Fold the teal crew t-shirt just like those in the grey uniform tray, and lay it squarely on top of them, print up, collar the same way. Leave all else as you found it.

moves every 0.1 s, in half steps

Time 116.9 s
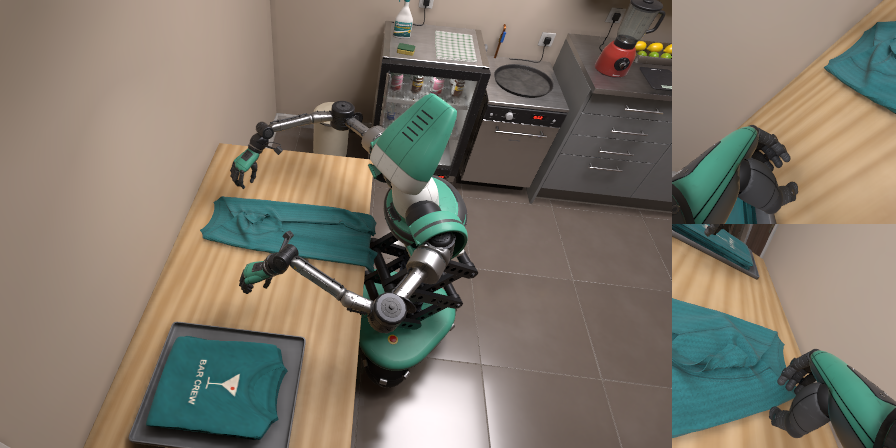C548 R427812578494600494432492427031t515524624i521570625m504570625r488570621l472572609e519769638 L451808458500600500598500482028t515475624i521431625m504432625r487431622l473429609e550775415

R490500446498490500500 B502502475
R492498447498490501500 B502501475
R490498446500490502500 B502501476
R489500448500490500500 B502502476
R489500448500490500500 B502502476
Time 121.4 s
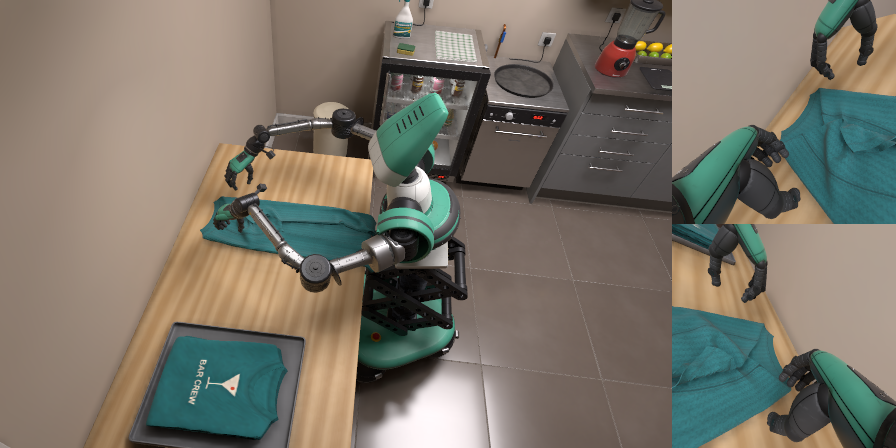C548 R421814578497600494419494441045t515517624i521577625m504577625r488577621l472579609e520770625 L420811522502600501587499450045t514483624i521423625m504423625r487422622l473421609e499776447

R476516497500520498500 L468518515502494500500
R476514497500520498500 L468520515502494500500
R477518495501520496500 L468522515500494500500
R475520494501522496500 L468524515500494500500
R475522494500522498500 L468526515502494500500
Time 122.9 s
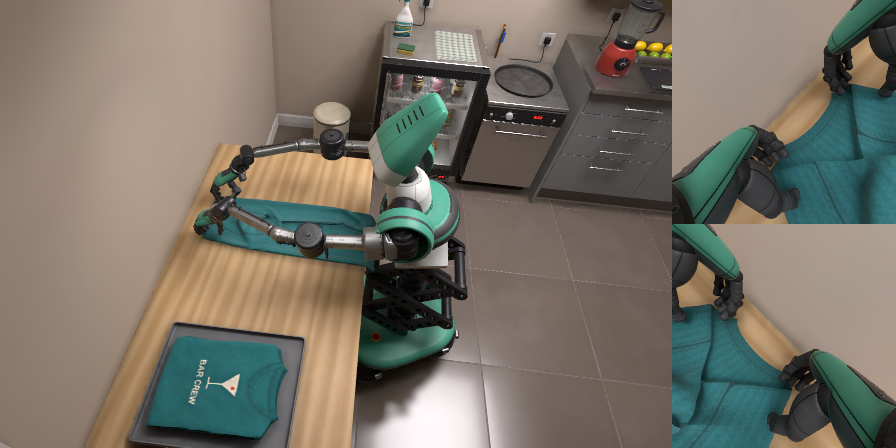C548 R404831575503600495401502486045t515517624i521577625m504577625r488577621l472579609e509775598 L398831532504600504592498461045t514483624i521423625m504423625r487422622l473421609e494780481

R498518500 L498518501
R500516500 L500518500
R500514500 L500516500
R500510500
Lm500500501
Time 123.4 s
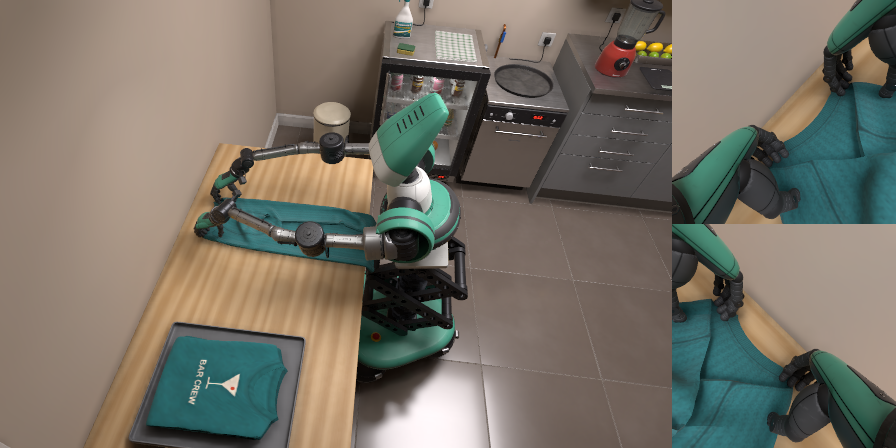C548 R404834575502600495401502486045t515517624i521577625m504577625r488577621l472579609e509777595 L398834532503600504592498461045t514483624i521423625m504423625r487422622l473421609e494781484

Lt501500501
L500504500
Rm501500500
hold
R500504500i500499500 Lt501501500i501500501
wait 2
R502504499t500501501i500498500m500499501r500499500l500498500 L504506501t501499500i500502500m500501500r500501500
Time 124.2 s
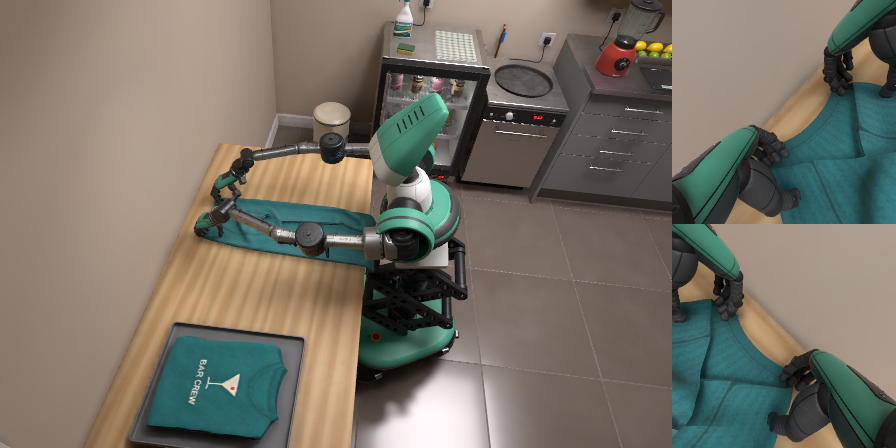C548 R404834575502600495401502486044t515517624i521577625m505577625r488577621l472579609e509777595 L398834532503600504592499462044t515483625i521424626m504423625r487422622l473421609e494781484

R504504499t500505500i500495500m500495500r500495500l500495500 L506506499t501495500i500507500m500505500r500505500l500504500
R506504499i500495500l500494500 L506506499t500495500
R506506499t501505500i500495500m499495500r500495500l500495500 L507506497t500495500i500507500m500505500r500505500l500504500
R504506499t501504500i500495500m499495500r500495500l500495500 L506506499t500495500i500507499m500505500r500505500l500504500
R504504499t501504500i500494500m500495500r500495500l500495500 L506506499t501495500i500508499m500505500r500505500l500504500
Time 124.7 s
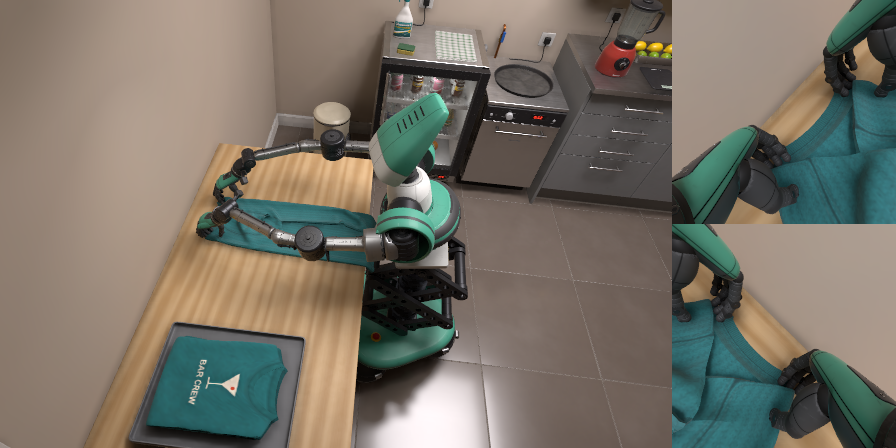C548 R405834575502600495401502486032t514523624i521569626m504570625r488570621l472571609e510776599 L399834532503600504592499461031t514477625i521433626m504430625r487430622l473427609e494782480

R504506499t501504500i500494500m500495500r500495500l500495500 L506506499t501495500m500505500r500505500l500505500
R504506499t501504500i500494500m500495500r500495500l501495500e505492513 L507506497t501494500i500505500m500505500r500505500l500505500
R506506499t501504500i500494500m500495500r500495500l501495500 L506506499t501495500i500504500m500505500r500505500l500505500
R506506499t501505500i500494500m500494500r500495500l500495500 L504506499t501494500i500505500m500505500r500505500l500505500
R506506499t501505500i500493500m500494500r500495500l500495500 L504506499t501494500i500505500m500505500r500505500l500505500
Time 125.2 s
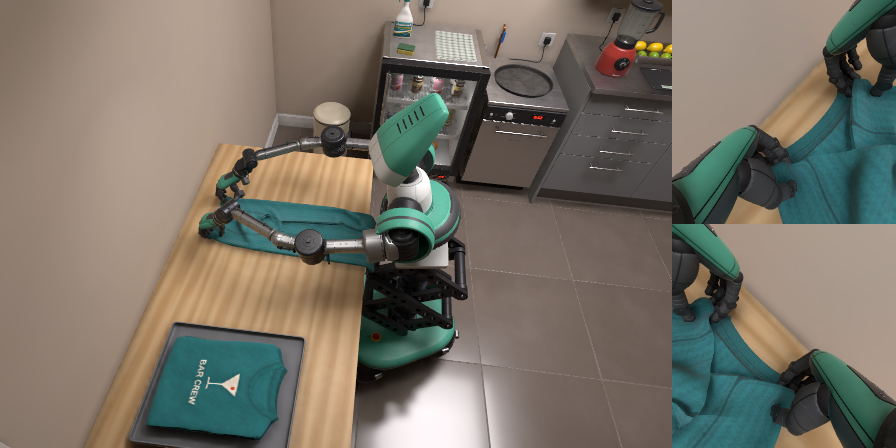C548 R407834575502600495401502486019t514528624i521561626m504563626r488562621l472563609e510775602 L401834532503600504592498461017t514471625i521441625m504437626r487437622l472435609e494783477

R507506497t501505500i500493499m500494499r500495500l500495500 L506506499t501494500i500505500m500505500r500505500l500505500e499498485
Rt501505500i500493499m500494499r500495500l500495500 L506508499t501493500i500505500m500506500r500505500l500506500
R504506499t501505500i500493499m500494499r500495500l500495500 L504508499t501493500i500506500m500506500r500506500l500506500
R506506499t500506500m500494500r500495500l500495500 L506508499t501492499i500506499m500506499r500506500l500506500
R506506499t500506500i500494500m500494500r500495500l500495500 L506508499t501491499i499506499m500507499r500506500l500506500
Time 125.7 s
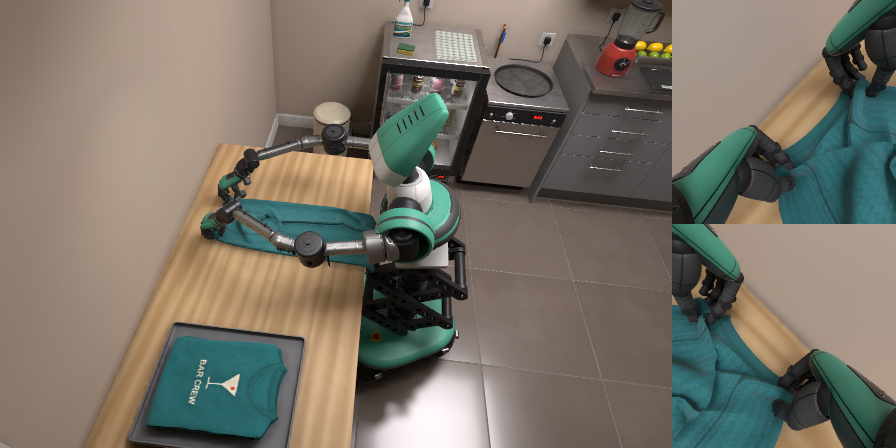C548 R408834574502600495401501486007t514533625i522554626m504557626r488554622l472555609e511774605 L402833532503600504592499461005t514465625i522447626m504443626r487446622l472444609e494782474

Rt501507499i499494499m500494499r500495500l500495500 Lt501496499i499506499m500507499r500506500l500506500
Rt501507500i499493499m501493499r500495500l500495500 Li499506498m500507499r500506499l500506500
Rt501503499m501492499r500495500 Lt502488497m500504498r501505499
Ri500497499 Lt504473490i499511495m501506496
Rt501512497i499494498m500496498 Lt506460482i498517492m501509494
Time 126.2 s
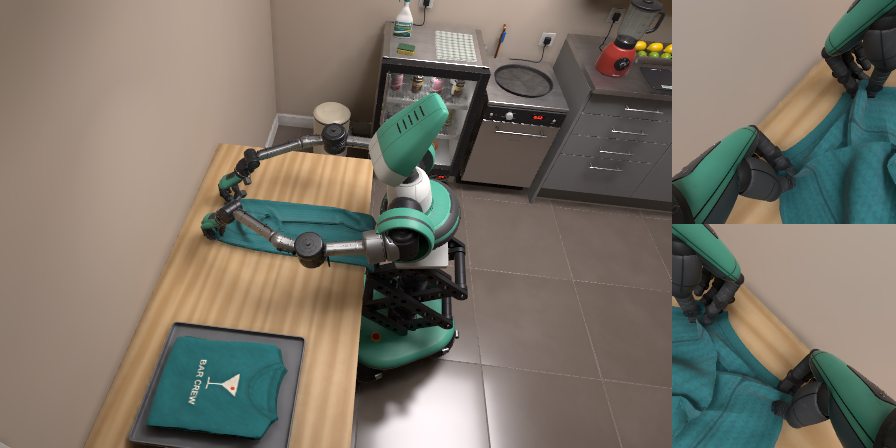C548 R408834574502600495401501486003t515533625i521550626m504551627r488547622l472549609e511774606 L402833532503600504592499461001t514465625i521451625m504447626r488452622l472450610e494782474

Rt502527491i498487495m500494496 Lt506457478i498519490m501511494
Rt505538483i498481491m501491494
Rt506540479i498478489m501489493
Rt506539480 L499508498500498500500t506461480
hold
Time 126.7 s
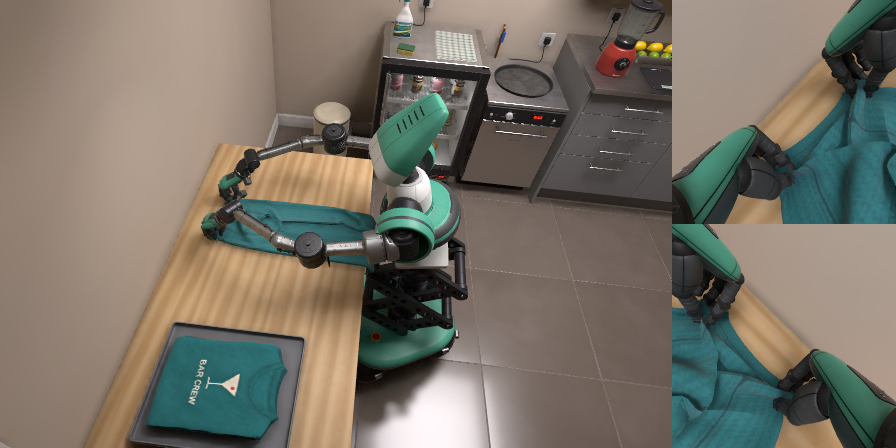C548 R408834574502600495401502486000t514537625i522551626m503553626r488547622l472549609e511774606 L402834532503600504592499462000t514462625i521448626m503446625r488452622l472450610e494782473

hold
R504496501500502502500 L505498497500500500500
R510486500499502504500 L511488496501500502500
R516478500501500506500 L517480496503500505500
R519472498501500506500 L520474494503498507500
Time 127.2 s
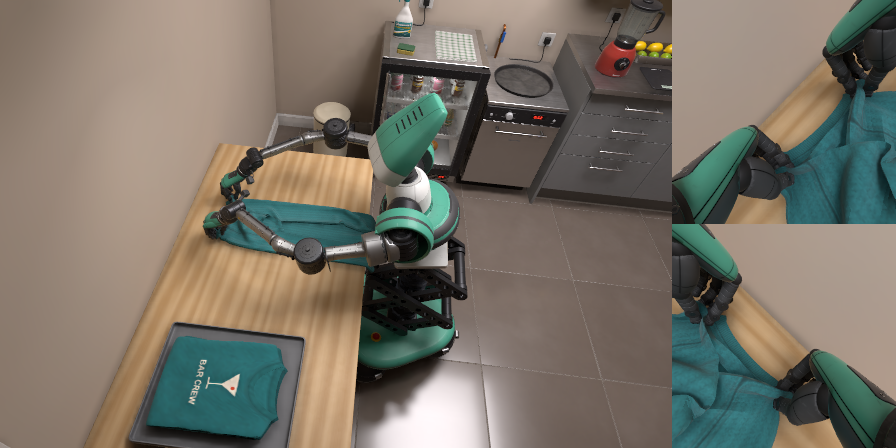C548 R411831574499600495401498487000t514538625i522551626m503553626r488547622l472549609e513772611 L405831531500600505592502462000t514462625i521448626m503446626r488452622l472450610e494783468

R521466497499500506500 L522468495503498507500
R523466497499500506500 L521466497503500507500
R523466499498500508500 L523466497503500507500
R525464498498500508500 L526464496503500507500
R527460498498500508500e521472534 L528462496503500507500
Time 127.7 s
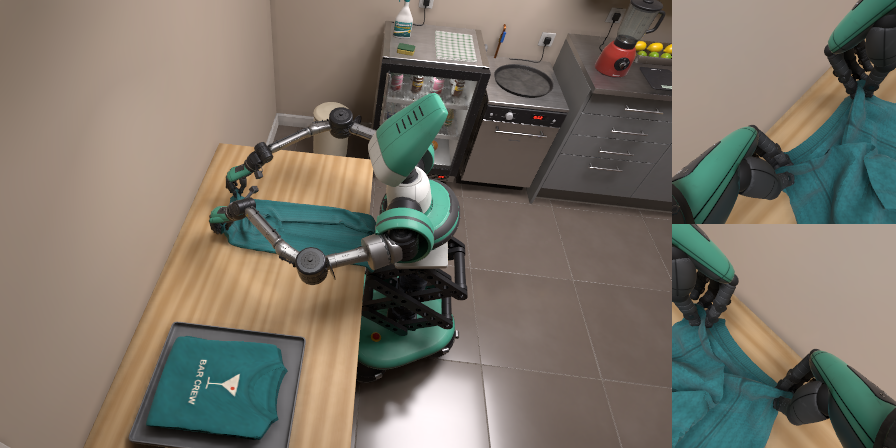C548 R417822573492599494401491487000t514538625i522551626m503553626r488547622l472549609e517766621 L411821530493599508592509462000t514461625i521448626m503446626r488452622l472450610e496781457

R530458497498500508500e521470532 L530460495504500507500
R534458495498500508500 L534460495504500507500
R536458496500500510500 L538460494504500507500e513486460
R540456497500500510500 L540458495504498509500
R544456496498500510500 L543458493504498509500
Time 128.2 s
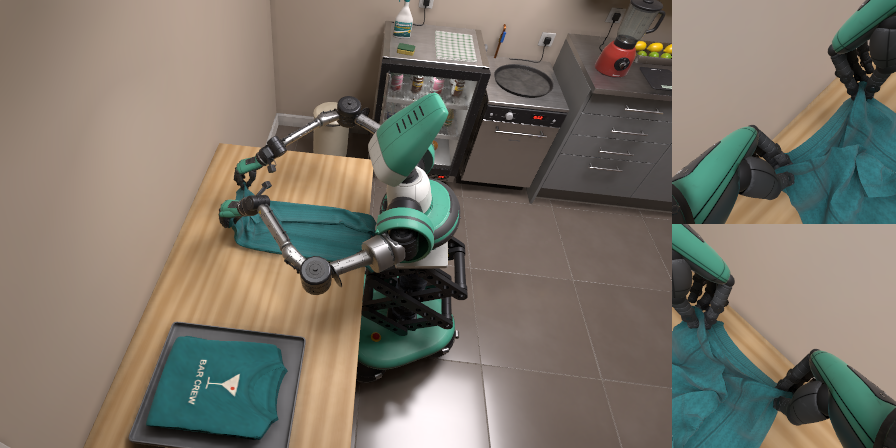C548 R426810572482598493402482488000t514538625i522551626m503553626r488547622l472549609e524759630 L420810529485598512591518464000t514461625i521448626m503446626r488452622l472450610e499778446

R546456494498500510500 L545458494502500509500
R546456494498500510500 L546456494502500509500
R548456495498502510500 L549454493504500509500
R551456493498502510500e531484526 L551454493504500509500
R551454493500500510500e531482524 L551456493504500509500
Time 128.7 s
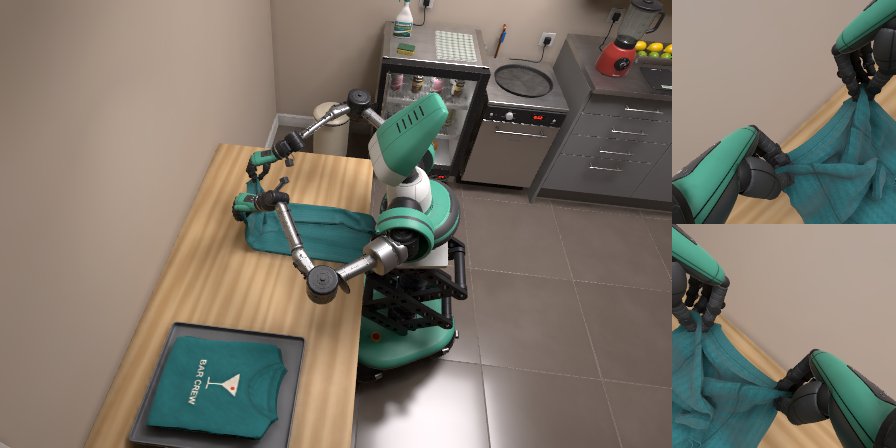C548 R439798570472596491405471489000t514538625i522551626m503553626r488547622l472549609e533756639 L433798527476596515589528465000t514461625i521448626m503446626r488452622l472450610e504776437

R550454495500500510500e533484524 L548454495504500509500
R550456495498500510500 L549456493504500509500
R548456495498500510500 L549456493504500509500
R548458495500500510500 L549458493504500509500
R549460493500500510500 L548460495504500509500e518482477
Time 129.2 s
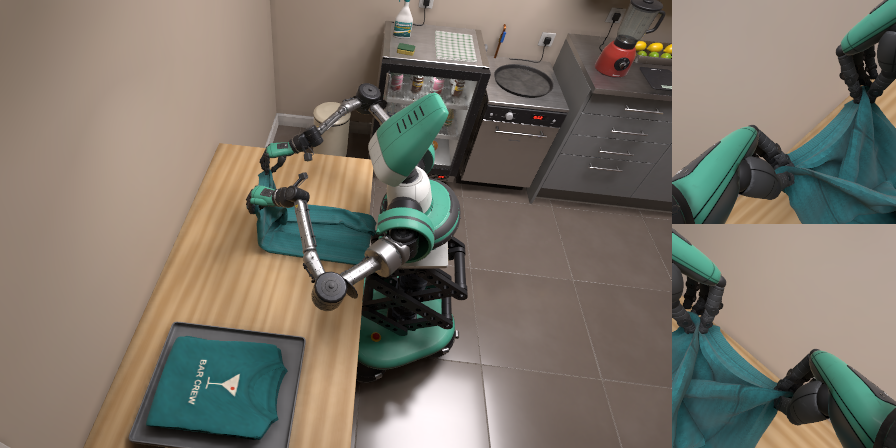C548 R452786569462592490408462490000t514538625i522551626m503553626r488547622l472549609e542753645 L446786526467592519586538466000t514461625i521448626m503446626r488452622l472450610e509773430

R547464492498500508500 L546462494504498509500
R544466496498500508500 L545464494502498509500
R544468496498500508500 L542470495502500509500
R542470495498500508500 L540472495504500507500
R540474495500500508500 L540476495503500507500
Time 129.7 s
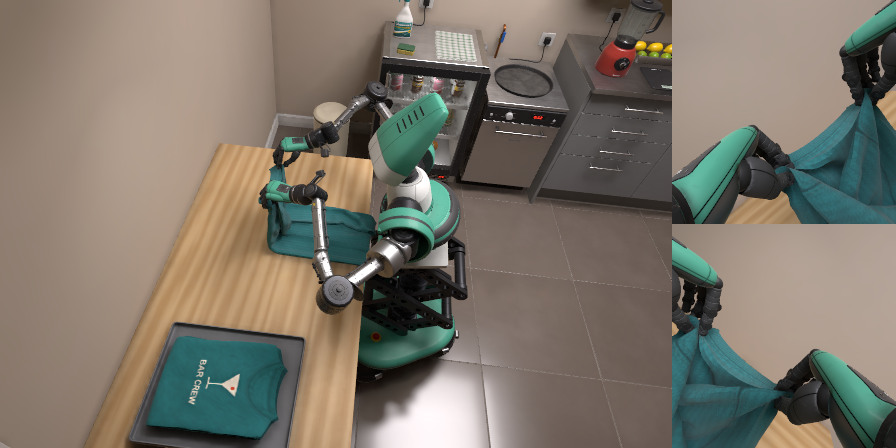C548 R463777567455589489412454491000t514538624i522551626m503553626r488547622l472549609e549752649 L457777524459589522583546469000t514461625i521448626m503446626r488452622l472450610e513770425

R538478494500500508500 L538476494503500507500
R536480496498500508500e521494507 L536478496503500507500
R531480497498500508500 L532482495503500507500
R530484497499500506500 L530484495503500507500
R530486497499502506500 L528484496503500505500
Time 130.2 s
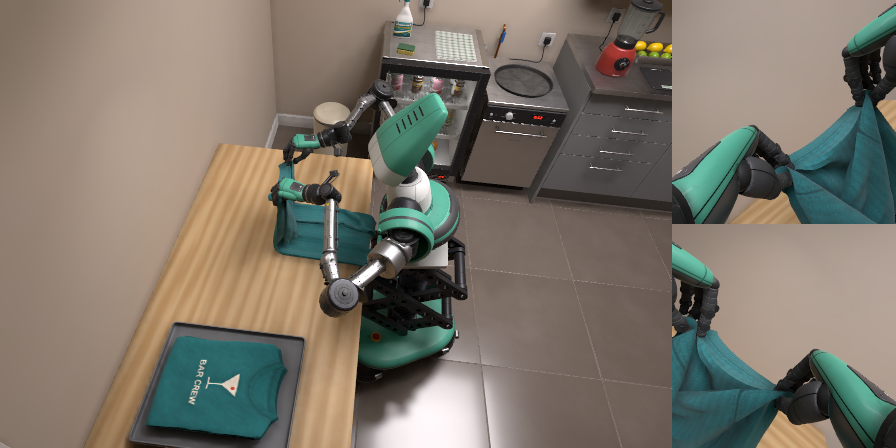C548 R472772566449585488415448491000t514539624i522551626m503553626r488547622l472549609e554752651 L466772523453585524580552470000t514461625i521448626m503446626r488452622l472450610e516769422

R528486496 L525486498501500504500
R521486497499500504500 L523488497501500504500
R513492499 L513492497
hold
R500500500
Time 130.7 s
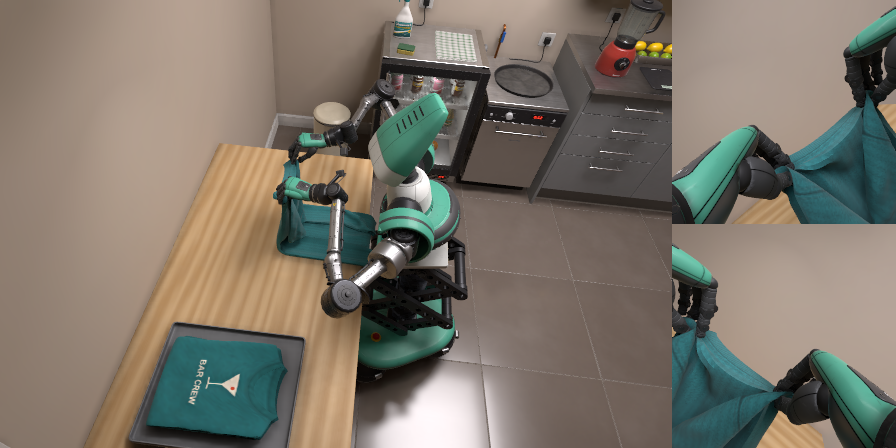C548 R476770566447584488416446492000t513539624i522551626m503553626r488547622l472549609e556752652 L470770522451584525579554470000t514461625i521448626m503446626r488452622l472450610e517768421

hold
hold
hold
hold
hold
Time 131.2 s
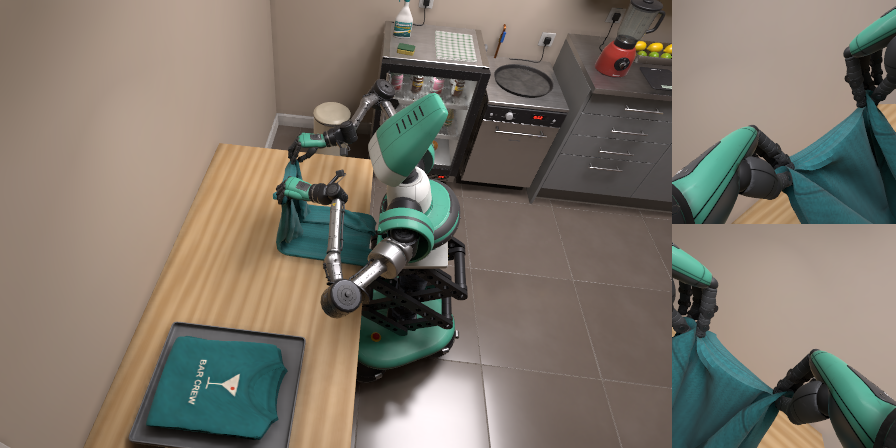C548 R475770566447584488416446492000t513539624i522551626m503553626r488547622l472549609e556752652 L470770522451584525579554470000t514461625i521448626m503446626r488452622l472450610e517768421

hold
hold
hold
hold
hold
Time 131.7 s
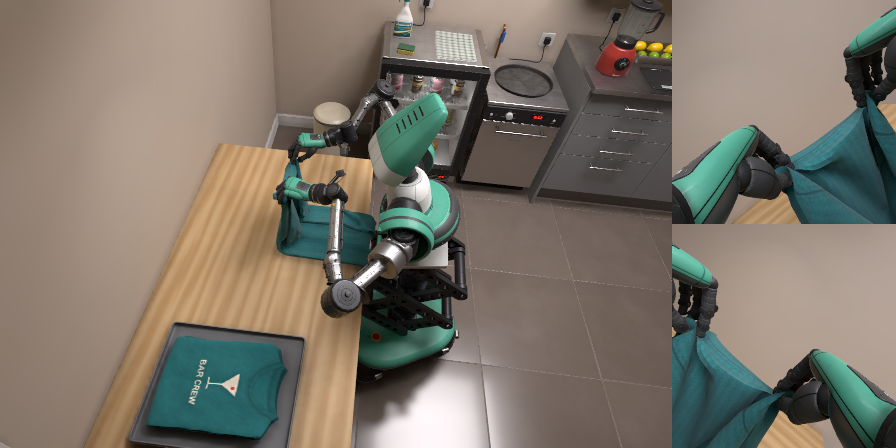C548 R475770566447584488416446492000t513539624i522551626m503553626r488547622l472549609e556752652 L470770522451584525579554470000t514461625i521448626m503446626r488452622l472450610e517768421

hold
hold
hold
hold
hold
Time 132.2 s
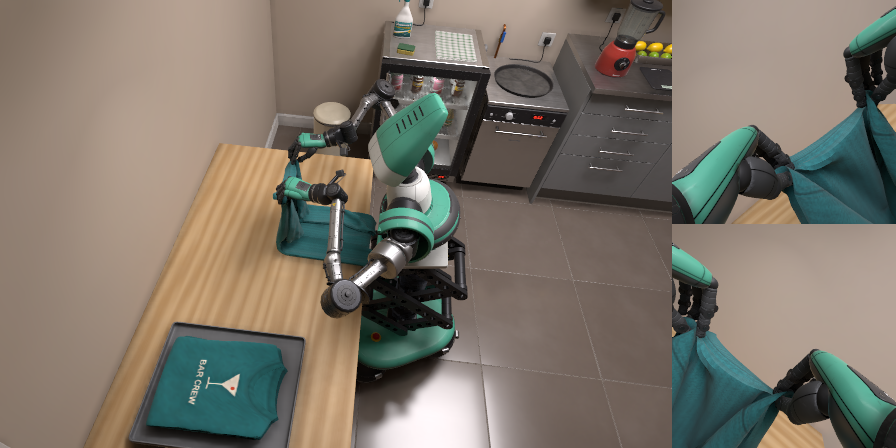C548 R475770566447584488416446492000t513539624i522551626m503553626r488547622l472549609e556752652 L470770522452584525579554470000t514461625i521448626m503446626r488452622l472450610e517768421

hold
hold
hold
hold
hold
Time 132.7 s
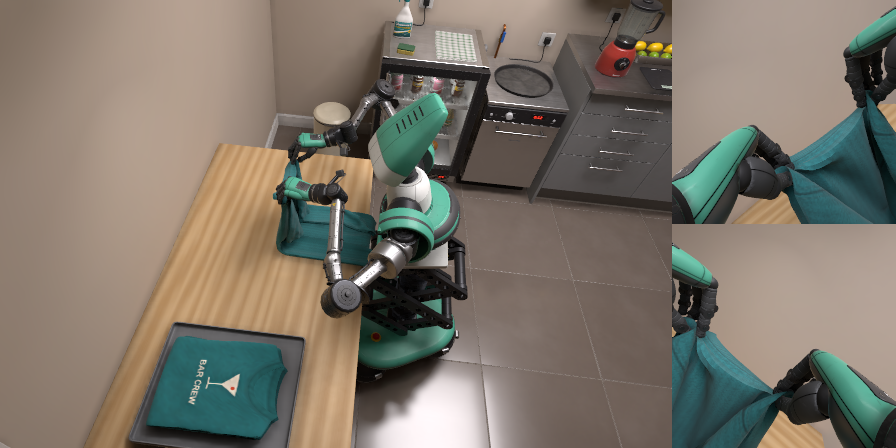C548 R475770566447584488416446492000t513539624i522551626m503553626r488547622l472549609e556752652 L470770522452584525579554470000t514461625i521448626m503446626r488452622l472450610e517768421

hold
hold
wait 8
R498498500 L498498501 B499500500
R496498501 L496498501 B498500500
R496500501 L496500501e500496502 B497500500
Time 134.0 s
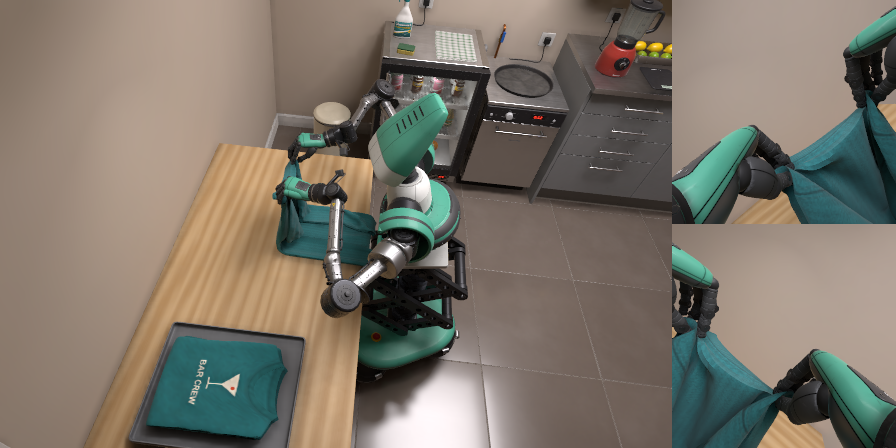C548 R475770566447584488416446492000t513539624i522551626m503553626r488547622l472549609e557752652 L470770523452584525579554470000t514461625i521448626m503446626r488452622l472450610e518768421

R496500501 L496500501e500496502 B497500500
R494498501 L494498501e500496500 B496500500
R489498502 L491498502 B495500500
R489500504 L489498502 B494500500
R489500502 L487500501 B493500500
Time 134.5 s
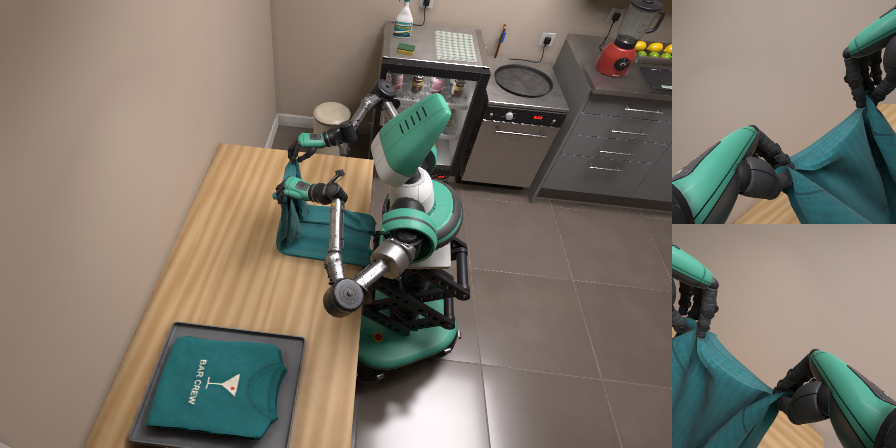C548 R475770566447584488416446492000t513539624i522551626m503553626r488547622l472549609e558752651 L470770523452584525579554470000t514461625i521448626m503446626r488452622l472450610e519768421

R487498501 L485500501 B492500500
R483498502 L485498503 B492500501
R483498502 L483498502 B491500501
R481500504 L481500502 B490500500
R481500504 L481500502 B489500500
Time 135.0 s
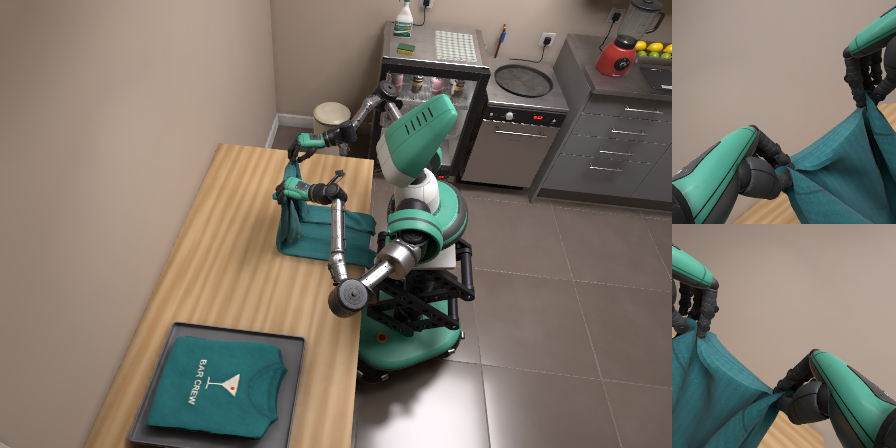C548 R475770565447584488416446492000t513539624i522551626m503553626r488547622l472549609e561752650 L470770522452584525579554470000t514461625i521448626m503446626r488452622l472450610e523769421

R481498504 L481498504 B489500500
R479498503e495490495 L479498503 B489500500
R477500503e493492494 L475500502 B488500500
R474498504 L474500504 B487500501
R474498504 L474498504 B486500501
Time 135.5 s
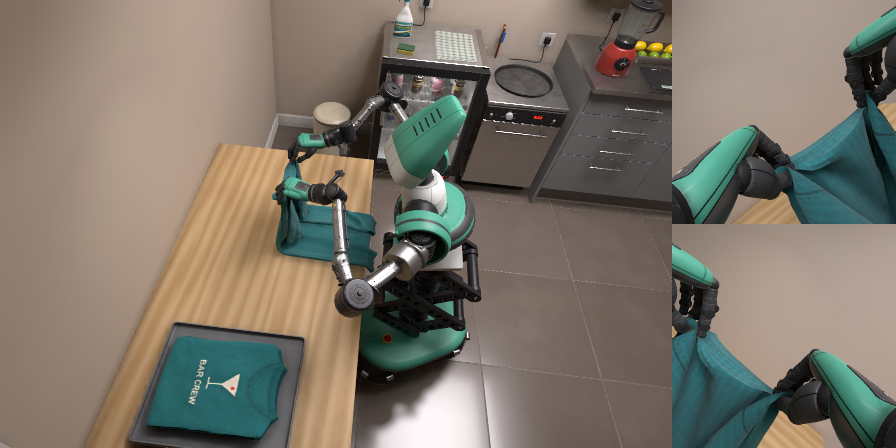C548 R475770565447584488416446492000t513539624i522551626m503553626r488547622l472549609e565751648 L469770522452584524579554470000t514461625i521448626m503446626r488452622l472450610e527769422

R474496504 L474496504 B486500500
R474498504 L472498504 B485499500
R472500504 L470500503 B485499500
R470500505 L472500504 B485500500
R470498505 L470498503 B485500500
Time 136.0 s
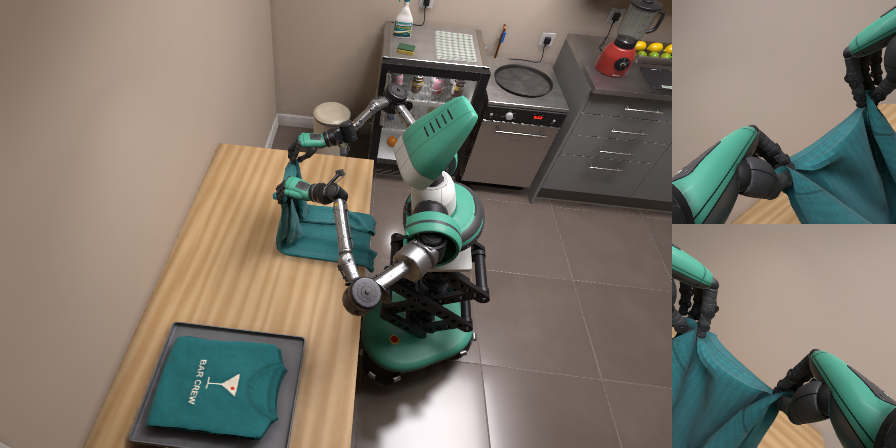C548 R475770566447584488416446492000t513539624i522551626m503553626r488547622l472549609e569751645 L470770523452584524579554470000t514461625i521448626m503446626r488452622l472450610e533770424

R469498503 L469498503e492496508 B484500501
R470498505 L468498505 B483500501
R470498505 L470498505 B483500500
R468498505 L469500503 B483500500
R466500505e488490489 L466500505 B483500501
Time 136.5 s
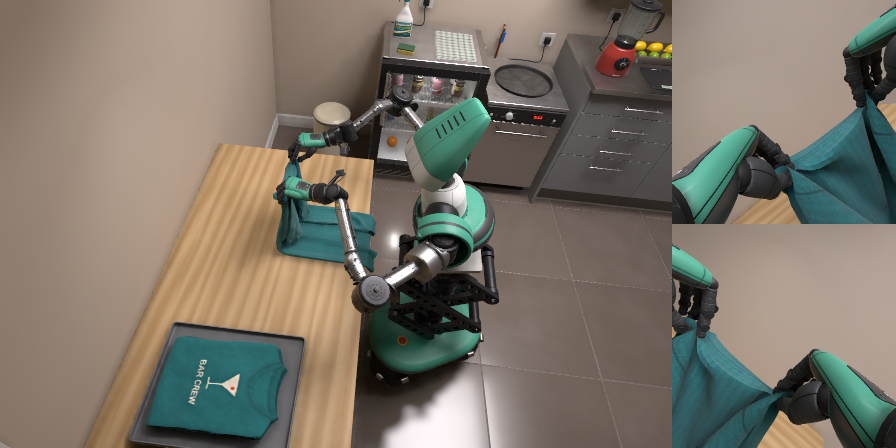C548 R475770566447584488416446491000t513539624i522551626m503553626r488547622l472549609e574752641 L470770523451584524579554471000t514461625i521448626m503446626r488452622l472450610e539770426

R466500505e486492489 L466500505 B483500501
R468498505 L468498505 B483500500
R468498505 L468496505 B482500500
R468500507 L466500505 B482500500
R468498505 L466498505 B482500500
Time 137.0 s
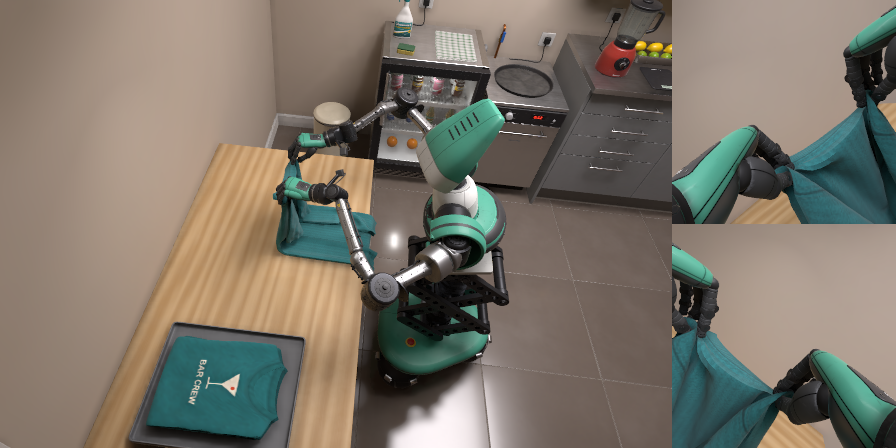C548 R475770565447584488416446491000t513539624i522551626m503553626r488547622l472549609e579751637 L470770522451584524579554471000t514461625i521448626m503446626r488452622l472450610e546770429

R466498505502502500500 L466500505 B483500500
R466500505 L468500505 B483499501
R468500505 L468498505 B483499501
R470500507 L468498505 B483500501
R470498505e487494487 L468498505 B483500500
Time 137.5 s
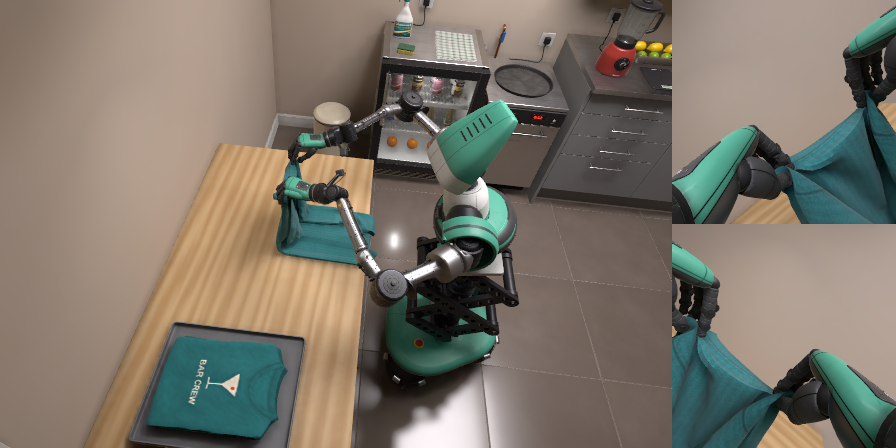C548 R475770566447584489416446491000t513539624i522551626m503553626r488547622l472549609e583751632 L470770522451584524579554471000t514461625i521448626m503446626r488452622l472450610e552770432

R469498503 L469498503e491494514 B483500500
R469498503 L469498503e493492513 B484500500
R470498505 L470496505 B485500500
R470498503 L470500503 B485500500
R472500506 L470502503 B485500501
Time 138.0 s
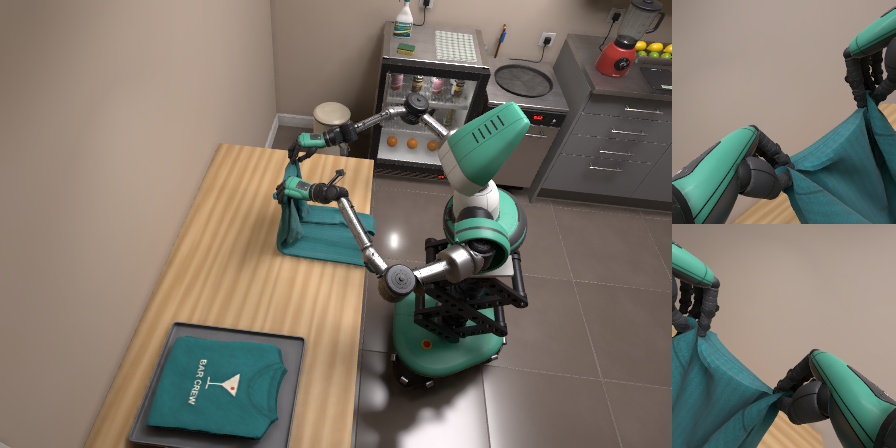C548 R475770565447584489416446491000t513539624i522551626m503553626r488547622l472549609e588750627 L470770523451584524579554471000t514461625i521448626m503446626r488452622l472450610e559769436

R472498504 L472498504 B485500501
R475498502 L474496504 B485500500
R474498504 L474498504501502502500 B486500500
R476498505 L475498502 B487500500
R477500503 L475500502500500500500 B488500501
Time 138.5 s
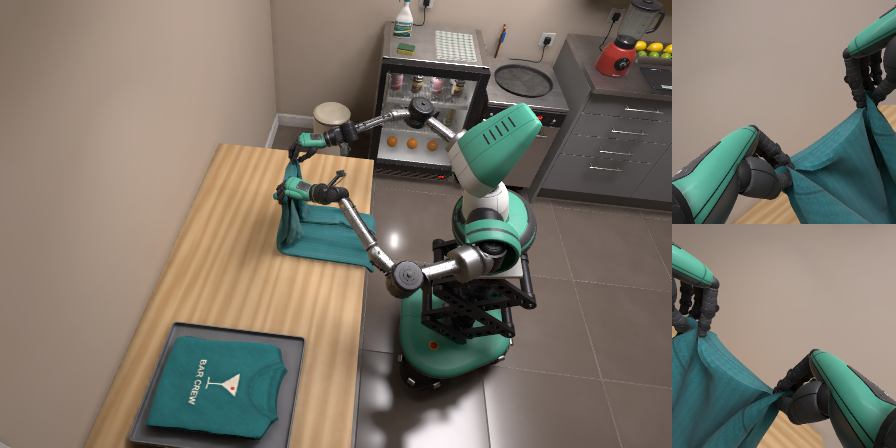C548 R476770565447584489416446491000t513539624i522551626m503553626r488547622l472549609e592751622 L470770522451584525578555471000t514461625i521448626m503446626r488452622l472450610e564769439

R477500503 L477500503 B488500500
R479498503 L479498503 B489499500
R483498504 L481498502 B490499500
R483498504e491494486 L483498504 B490500501
R481500504 L483500502 B490500500
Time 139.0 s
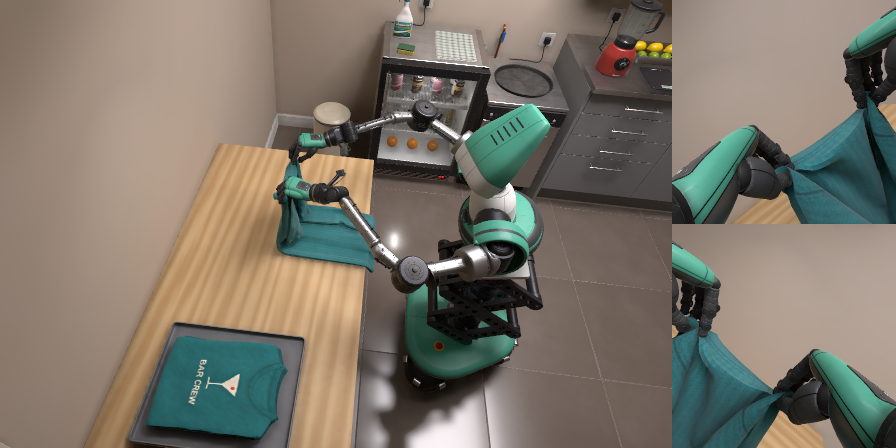C548 R476770565447584488416446491000t512539624i522551626m503553626r488547622l472549609e595751617 L470770523451584524579554471000t514461625i521448626m503446626r488452622l472450610e569768443

R484496500 L485498501 B491500500
R487498501 L487500501 B493500500
R487500503 L485500503 B494500500
R487502503 L487500501 B494500500
R491500502 L489498502 B494500500
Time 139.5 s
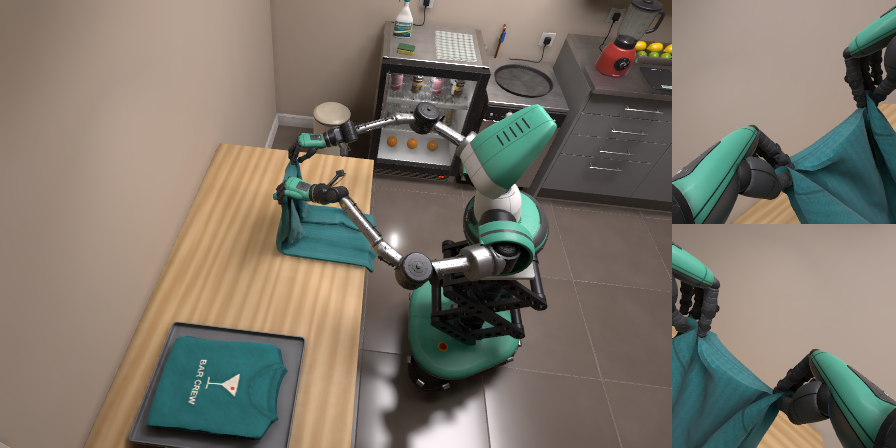C548 R475770565447584489416446491000t512539624i522551626m503553626r488547622l472549609e596751614 L470770522451584524579554471000t514461625i521448626m503446626r488452622l472450610e572768446

R496496501 L494496501 B495500500
R496496501 L496498501 B496500500
R494500501 L496500501
B499500500
R498500500 L496500499 B499500501
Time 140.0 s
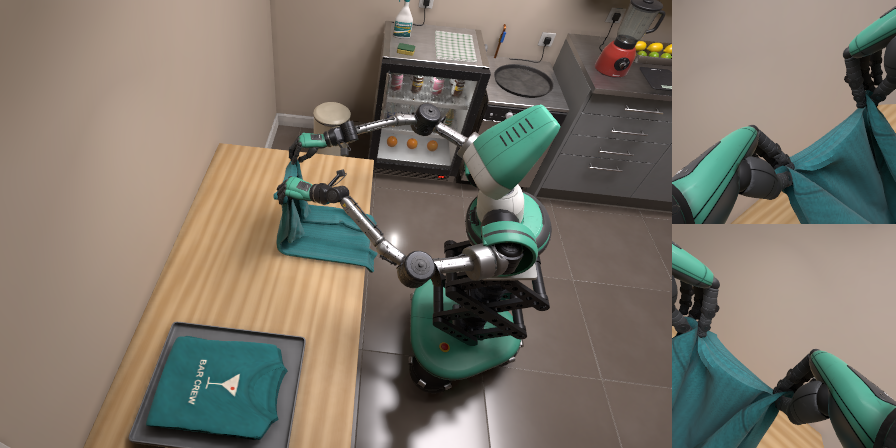C548 R476770565447584489417446491000t512539624i522551626m503553626r488547622l472549609e597751612 L470770522451584524579554471000t514461625i521448626m503446626r488452622l472450610e573768448

hold
hold
hold
hold
hold
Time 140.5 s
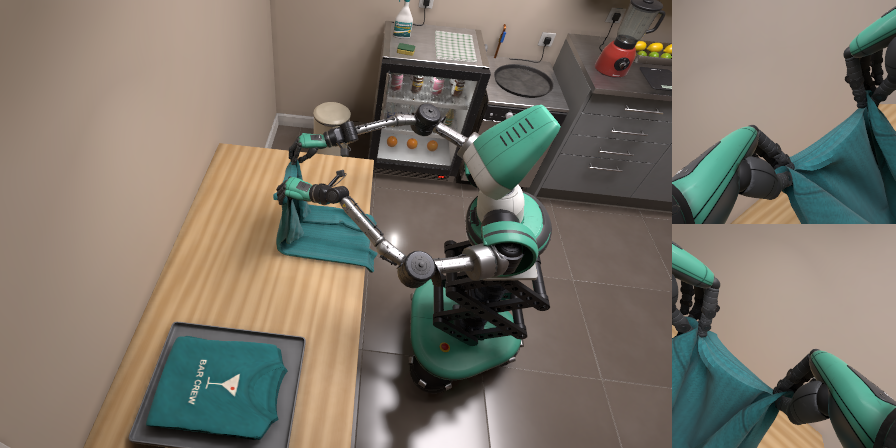C548 R476770565447584488417446491000t512539624i522551626m503553626r488547622l472549609e597751612 L470770522451584524579554471000t514461625i521448626m503446626r488452622l472450610e573768448

hold
hold
hold
hold
hold
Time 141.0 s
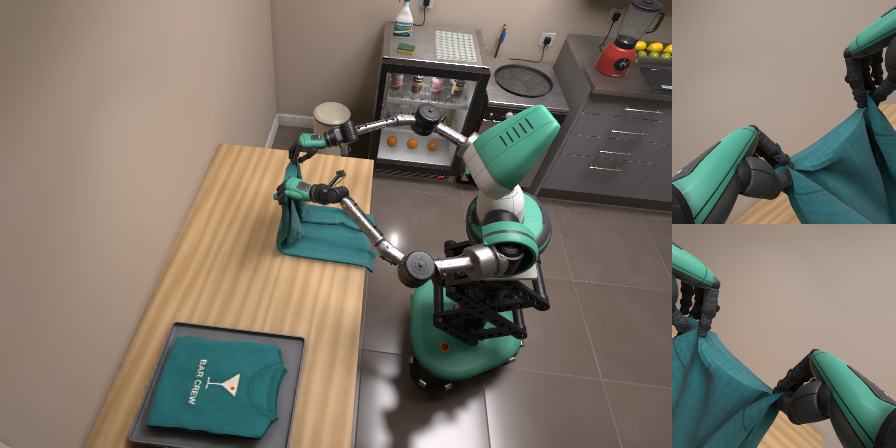C548 R476770565447584489417446491000t512539624i522551626m503553626r488547622l472549609e597751612 L470770522451584524579554471000t514461625i521448626m503446626r488452622l472450610e573768448

hold
hold
hold
hold
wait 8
L502498500
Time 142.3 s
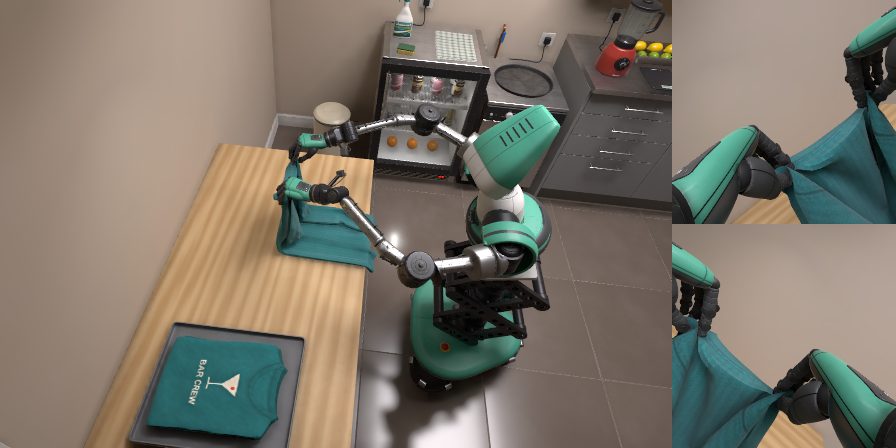C548 R476770565447584489417446491000t512539624i522551626m503553626r488547622l472549609e597751612 L470770522451584524579554471000t514461625i521448626m503446626r488452622l472450610e573768448

R508500500500500502500 L508500500501500502500
R516504500499500504500 L517502498
R521506499499500504500 L521506497501500504500
R523506497499500504500 L523506497501500504500
R525506498499500506500 L525508498503500505500
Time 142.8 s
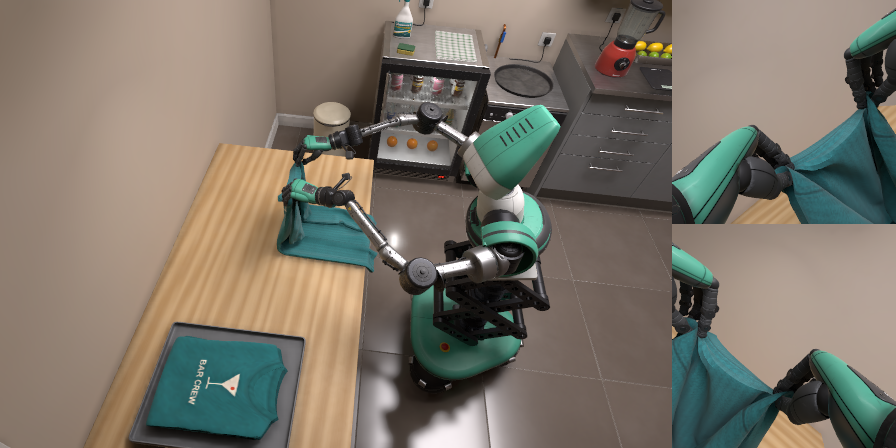C548 R480772564444582488418443491000t512539624i522551626m503553626r488547622l472549609e600752616 L475772522448582525577557472000t514461625i521448626m503446626r488452622l472450610e574770443

R527508498499500506500 L525508498503500505500
R529510498499500506500 L529510498503500507500
R531512497500500508500 L531512497503500507500
R533516497500500508500e520512527 L534514495503500507500
R536518496498500508500 L536518496503500507500
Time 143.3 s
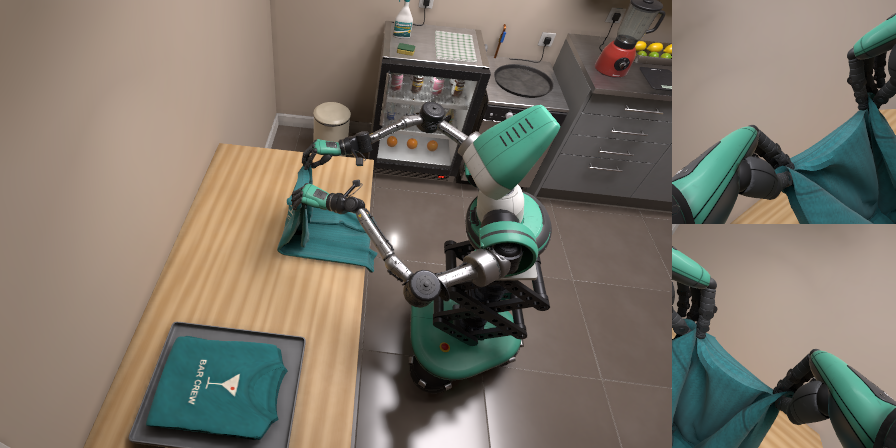C548 R488775564438577488423437492000t512540624i522551626m503553626r488547622l472549609e604756623 L483775521443578527573563473000t514461625i521448626m503446626r488452622l472450610e578775436

R538524496499502506500 L538522496504500507500
R540528497499502506500 L538526494504498507500
R540532495498500508500 L541532493503498507500e521524470
R543536493498500510500 L545536494502500509500e523524470
R545538494500500510500 L546540496504500509500
